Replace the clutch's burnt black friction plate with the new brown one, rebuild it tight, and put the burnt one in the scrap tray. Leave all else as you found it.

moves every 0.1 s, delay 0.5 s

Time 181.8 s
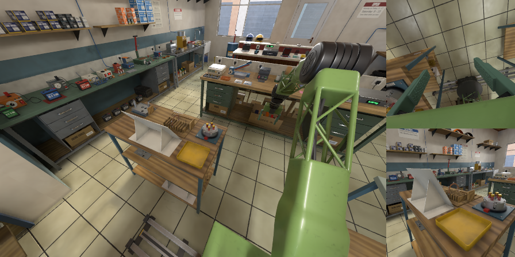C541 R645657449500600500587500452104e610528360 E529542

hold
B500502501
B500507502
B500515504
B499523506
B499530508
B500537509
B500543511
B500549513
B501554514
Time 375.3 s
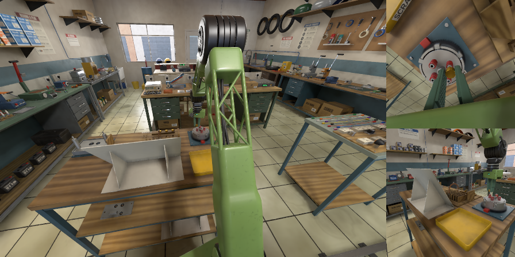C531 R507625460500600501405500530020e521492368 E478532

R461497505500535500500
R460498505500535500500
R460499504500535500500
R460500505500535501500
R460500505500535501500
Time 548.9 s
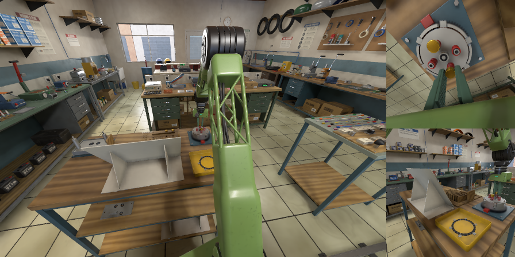C532 R515631468500600500402500517020e525498376 E478532

R499499500500541500500
R499499500500541500500
R500499500500541500500
R500499500500542500500
R500499500500542500500
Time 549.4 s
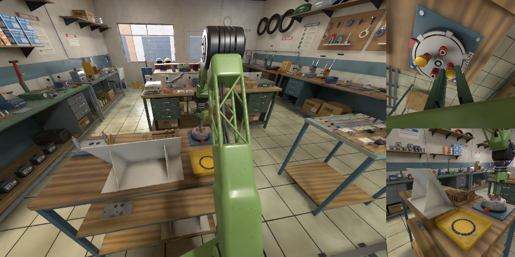C532 R515631468500600500439500579020e525498376 E478532

R500499500500541500500
R500499500500541500500
R500499500500541500500
R500499500500541500500
R500499501500541500500
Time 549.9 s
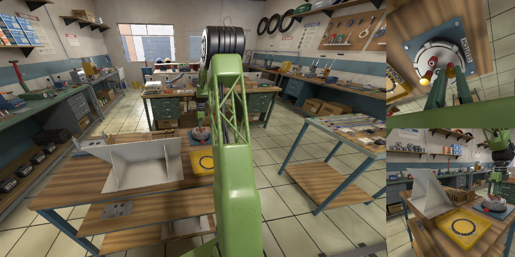C532 R515631468501600500513500599020e525498377 E478532

R500499501500541500500
R500499501501541500500
R500499501501541500500
R500499501500541500500
R500499501500541500500
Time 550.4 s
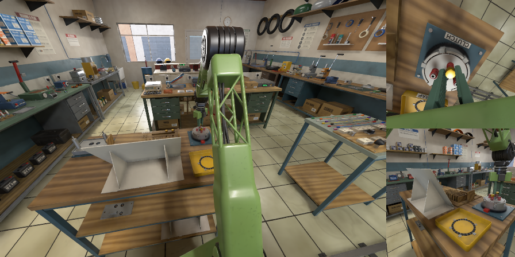C531 R515631468500600499578500562020e525498377 E478532

R500499501501542500500
R500499501501542500500
R500499501500541500500
R500499501500541500500
R500499501501541500500
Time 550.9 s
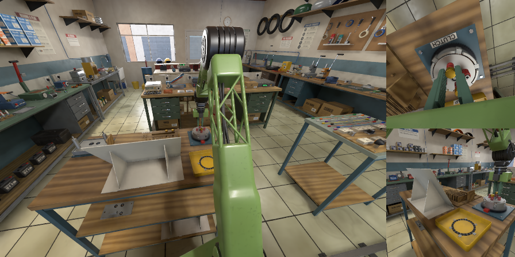C531 R515631468500600499599500490020e525498377 E478532

R500499501501541500500
R500499501500541500500
R500499501500541500500
R500499501500541500500
R500499500500541500500
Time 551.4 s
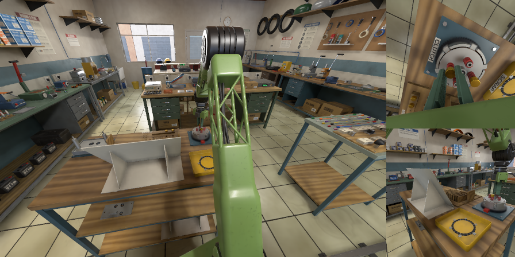C531 R515631468500600500563500423020e525498377 E478532

R500499500501541500500
R500499500501541500500
R500499500500541500500
R500500500499542500500
R500499500500542500500
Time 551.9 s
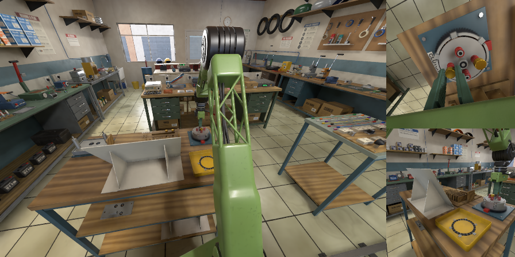C532 R515631468500600500491500400020e525498377 E478532

R500499500500541500500
R500499500500538500500
R500499500500524500500
hold
R500499500500501500500
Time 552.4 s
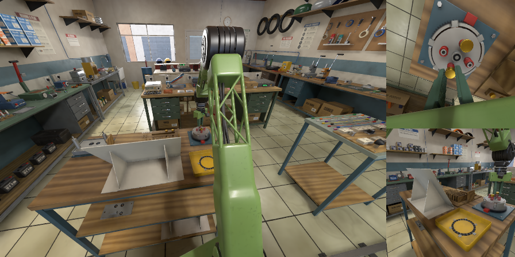C532 R515631468500600500424500435020e525498376 E478532

hold
hold
hold
hold
hold
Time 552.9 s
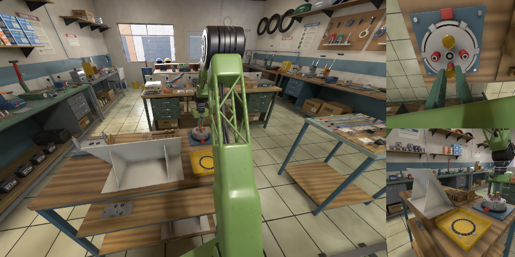C532 R515631468500600501406500467020e525498376 E478532

R500498500
hold
hold
R500498500500500500510
R500498500500500500508
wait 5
R500501500
R500501500500491500500
R500500500500474500500
R500500500500463500500
R500500500500459500500
R500500500500459500500
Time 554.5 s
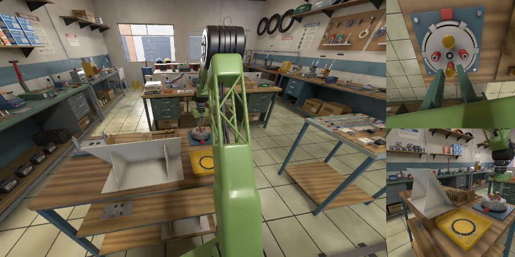C532 R515631468500600501406500467028e525498376 E478532

R500500500500459500500
R500500500500459500500
R500500500500459500500
R500500500500459500500
R500500500500459500500
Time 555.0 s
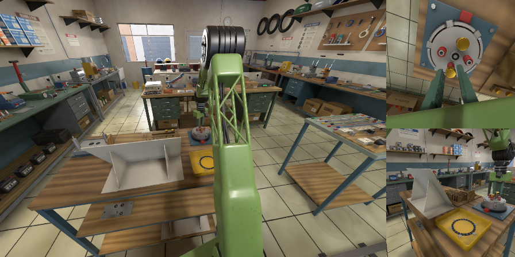C531 R515631468500600501438500422028e525498376 E478532

R500500500500459500500
R500500500500459500500
R500500500500459500500
R500500500500459500500
R500500500500459499500
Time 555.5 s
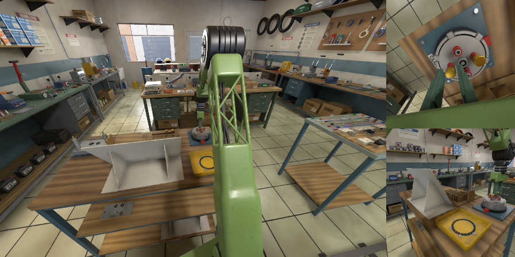C531 R515631468500600500510500401028e525498376 E478532

R500500500500459499500
R500500500500459500500
R500500500500458500500
R500500500500458500500
R500500500500459500500
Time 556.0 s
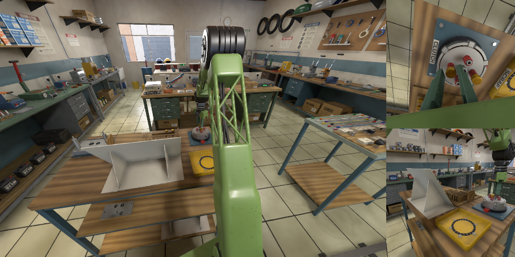C531 R515631468500600500577500436028e525498376 E478532

R501500500500460500500
R500500500500459500500
R500500500500459500500
R500500500500459500500
R500500500500459500500
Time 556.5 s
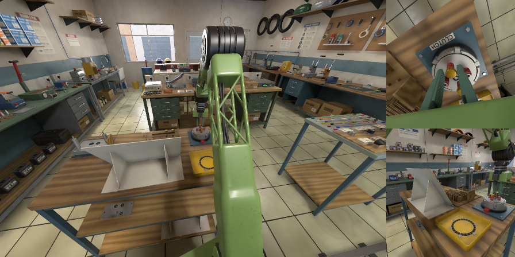C531 R515631468500600500600500509028e525498376 E478532

R500500500500459500500
R500500500500459500500
R500500500500458500500
R500500500500458500500
R500500500500459500500
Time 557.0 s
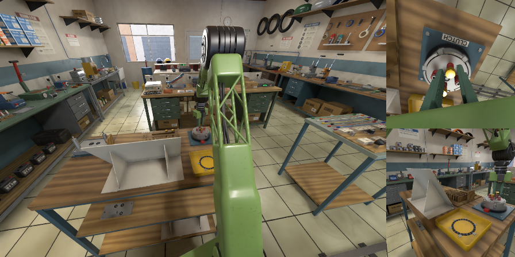C531 R515631468500600500565500576028e525498376 E478532

R500500500500459500500
R500500500500459500500
R500500500500459500500
R500500500501459500500
R500500500501459500500
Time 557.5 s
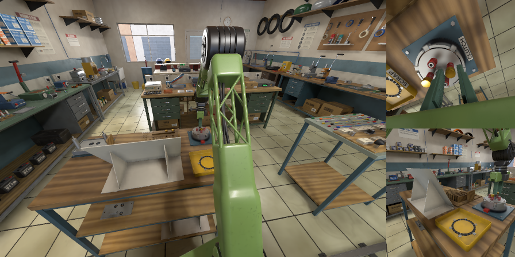C531 R515631468500600500492500600028e525498376 E478532

R500500500500459500500
R500500500500459500500
R500500500500462500500
R500499500500476500500
hold
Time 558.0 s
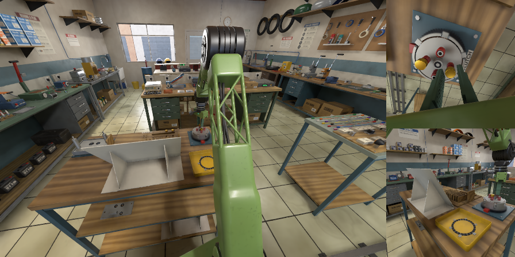C532 R515631468500600501425499566028e525498376 E478532

hold
hold
hold
hold
R500501500
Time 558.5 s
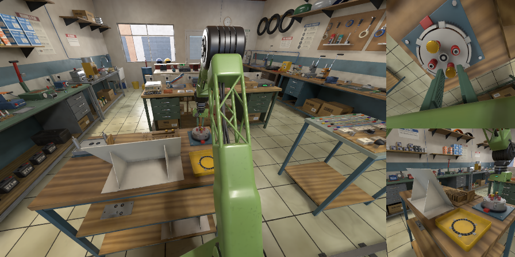C532 R515631468500600500401500512028e525498376 E478532

hold
hold
hold
R500500500500500500472
hold
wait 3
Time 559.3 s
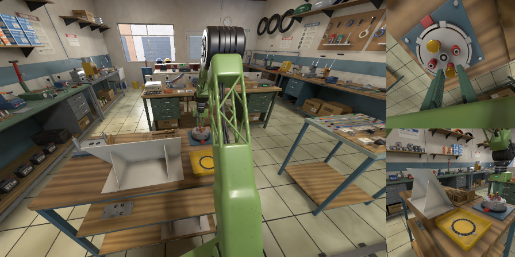C531 R515631468500600500401500512028e525498377 E478532

hold
R500500500500509500500
R500500500500525500500
R500500500500537500500
R500500500500541500500
R500500500500541500500
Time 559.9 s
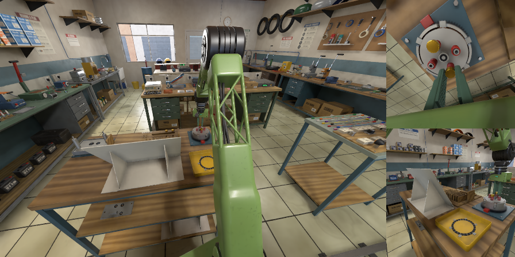C531 R515631468500600500401500512019e525498377 E478532

R500500500500541500500
R499500500500541500500
R499500500500542500500
R500500500500542500500
R500500500500541500500
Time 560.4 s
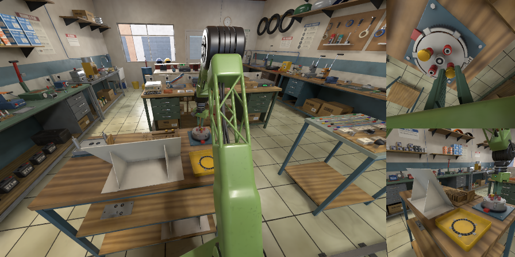C531 R515631468500600500422500563019e525498377 E478532

R500500500500541500500
R500500500500541500500
R500500500500541500500
R500500500500541500500
R500500500500541500500
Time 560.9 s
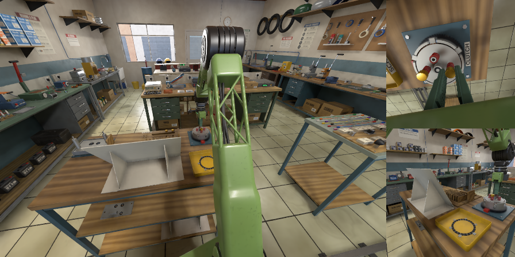C531 R515631468500600500489500599019e525498377 E478532

R500500500500541500500
R500500500500541500500
R500500501500541500500
R500500501500542500500
R500500501500542500500
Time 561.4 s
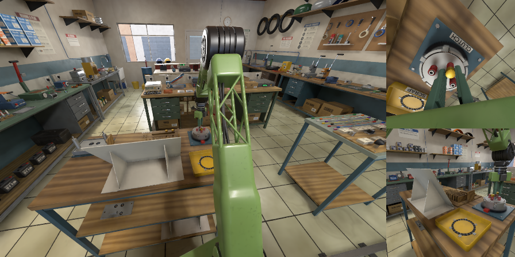C531 R515631468500600500562500579020e525498377 E478532

R500500501501541500500
R500500501501541500500
R500500501500541500500
R500500501500541500500
R500500501501541500500
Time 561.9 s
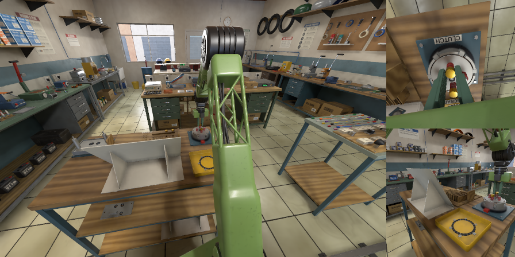C531 R515631468500600500599500512020e525498377 E478532

R500500501501541500500
R500500500500541500500
R501500500500541500500
R501500500500541500500
R500500500500542500500
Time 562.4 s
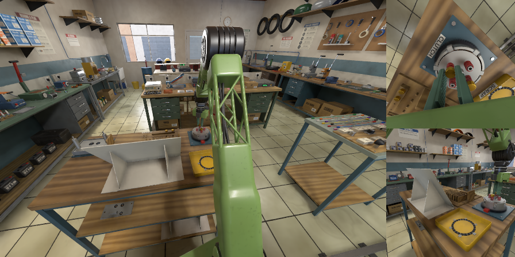C531 R515631468500600500580500440020e525498377 E478532

R500500500500542500500
R500500500500541500500
R500500500500541500500
R500500500500541500500
R500500500500541500500
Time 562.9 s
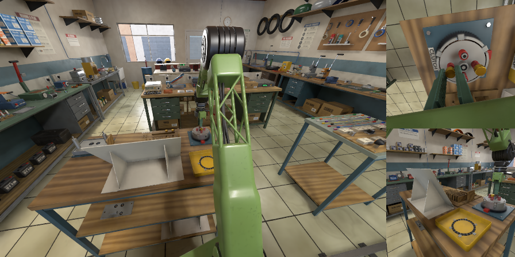C531 R515631468500600500514500401020e525498377 E478532

R500500500500541500500
R500500500500541500500
R500500500500538500500
R500500500500524500500
R500500500500509500500
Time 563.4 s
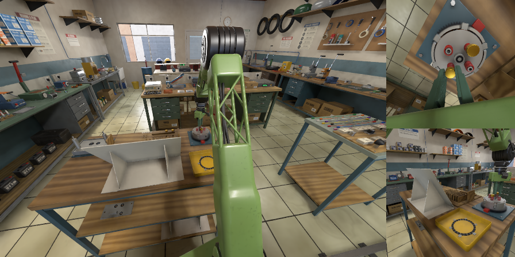C531 R515631468500600500441500419020e525498377 E478532

hold
hold
R500500500500500500510
R500500500500500500508
hold
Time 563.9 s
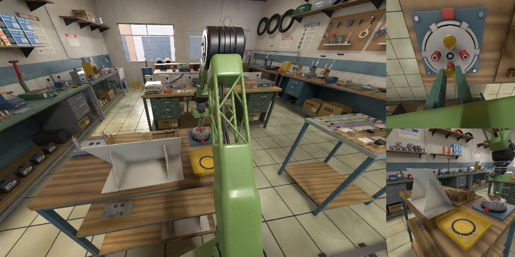C531 R515631468500600500406500467020e525498377 E478532

hold
R500500500500497500500
R500500500500482500500
R500500500500467500500
R500500500500460500500
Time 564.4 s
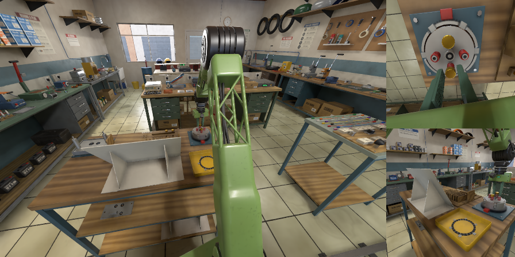C531 R515631468500600500405500467028e525498377 E478532

R500500500500459500500
R500500500500459500500
R500500500500459500500
R500500500500459500500
R500500500500459500500
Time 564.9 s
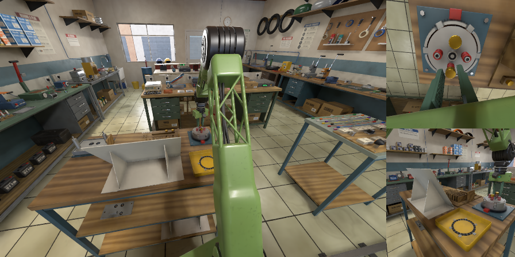C531 R515631468500600500421500438028e525498377 E478532

R500500500500459500500
R500500500500459500500
R500500500500459500500
R500500500500459500500
R500500500500459500500
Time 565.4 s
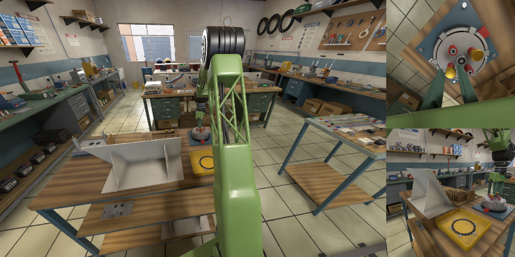C531 R515631468500600500487500401028e525498377 E478532

R500500500500459500500
R500500500500459500500
R500500500500459500500
R500500500500459500500
R500500500500459500500
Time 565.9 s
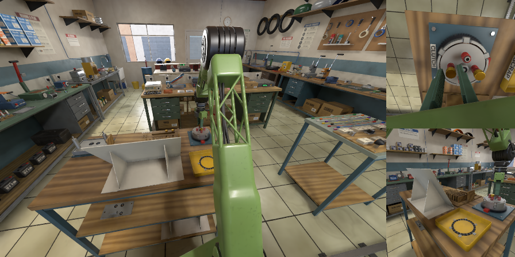C531 R515631468500600500560500420028e525498377 E478532

R500500500500459500500
R500500500500459500500
R500500500500458500500
R500500500500458500500
R500500500500459500500
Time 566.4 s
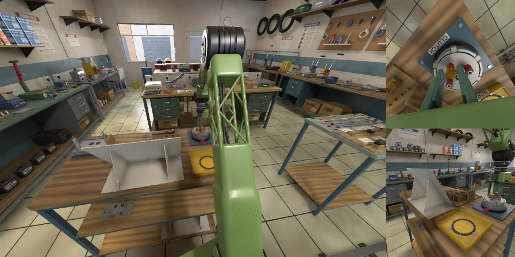C531 R515631468500600500599500485028e525498377 E478532

R500500500500459499500
R500500500500459499500
R500500500500459500500
R500500500500459500500
R500500500500459500500
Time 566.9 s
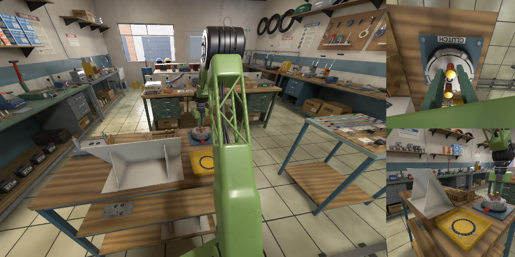C531 R515631468500600500581500559028e525498377 E478532

R500500500500459500500
R500500500500459500500
R500500500500459500500
R500500500500459500500
R500500500500459500500
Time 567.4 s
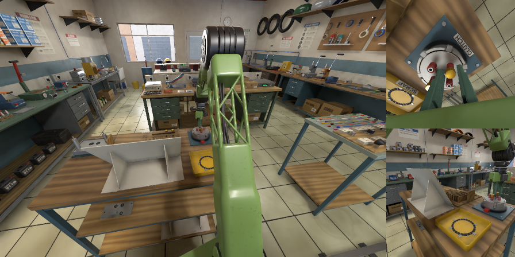C531 R515631468500600500516500599028e525498377 E478532

R500500500500459500500
R500500500500459500500
R500500500500459500500
R500500500500459500500
R500500500500468500500
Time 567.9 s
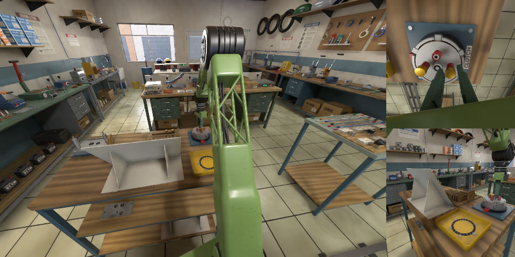C531 R515631468500600500436500577028e525498377 E478532

R500500500500484500500
hold
hold
R500500500500501500472
hold
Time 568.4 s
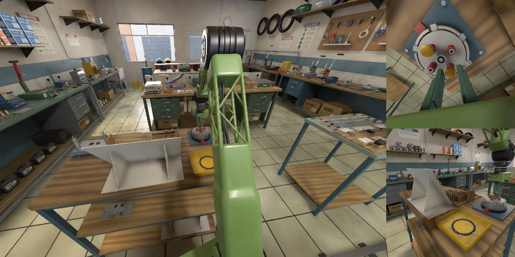C531 R515631468500600500402500519028e525498377 E478532

hold
hold
R500500500500503500500
R500500500500517500500
R500500500500533500500
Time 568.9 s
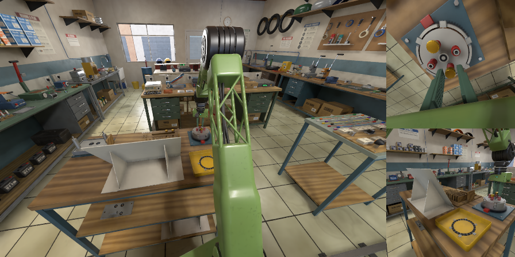C531 R515631468500600500401500512021e525498377 E478532

R500500500500540500500
R500500500500541500500
R500500500500541500500
R500500500500541500500
R500500500500541500500
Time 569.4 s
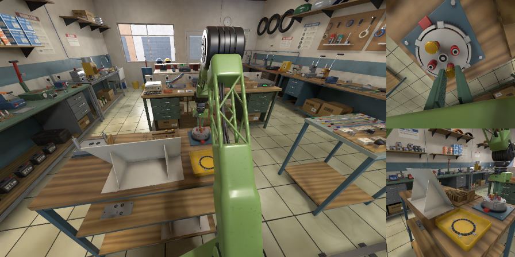C531 R515631468500600500404500529020e525498377 E478532

R500500500500541500500
R500500500500541500500
R500500500500541500500
R500500500500541500500
R500500500500541500500
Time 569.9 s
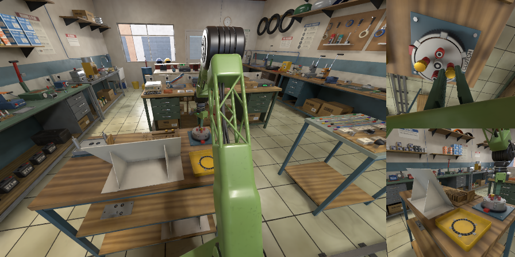C531 R515631468500600500452500588020e525498377 E478532

R500500500500541500500
R500500500500541500500
R500500500500542500500
R500500500500542500500
R500500500500541500500
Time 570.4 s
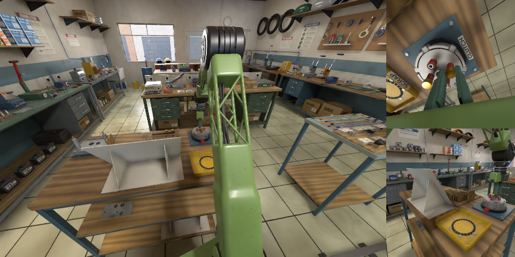C531 R515631468500600500535500594020e525498377 E478532

R500500500500541500500
R500500500500541500500
R500500500500541500500
R500500500500541500500
R500500500500541500500
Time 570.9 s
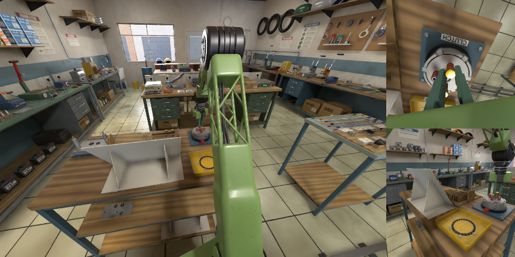C531 R515631468500600500587500549020e525498377 E478532

R500500500500541500500
R500500500500541500500
R500500500500542500500
R500500500500542500500
R500500500500541500500
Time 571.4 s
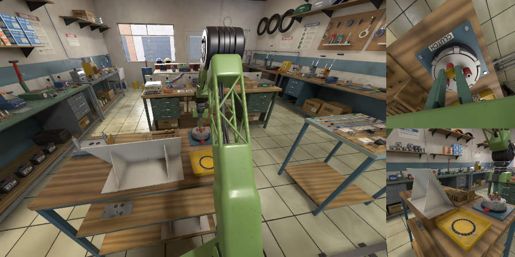C531 R515631468500600500597500474020e525498377 E478532

R500500500500541500500
R500500500500541500500
R500500500500541500500
R500500500500541500500
R500500500500541500500
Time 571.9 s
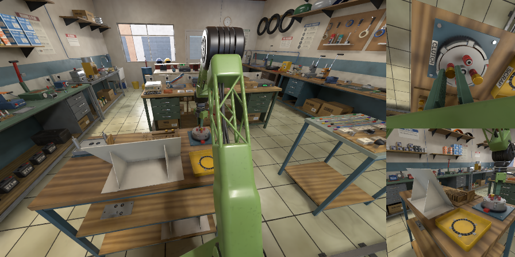C531 R515631468500600500550500414020e525498377 E478532

R500500500500541500500
R500500500500541500500
R500500500500541500500
R500500500500541500500
R500500500500541500500
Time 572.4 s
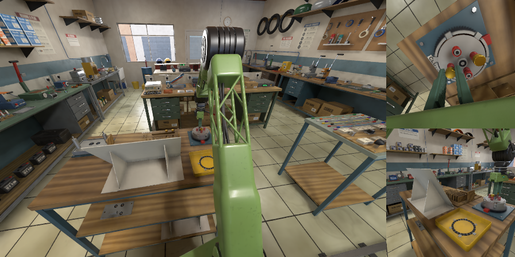C531 R515631468500600500476500403020e525498377 E478532

R500500500500532500500
R500500500500516500500
hold
hold
R500500500500500500510
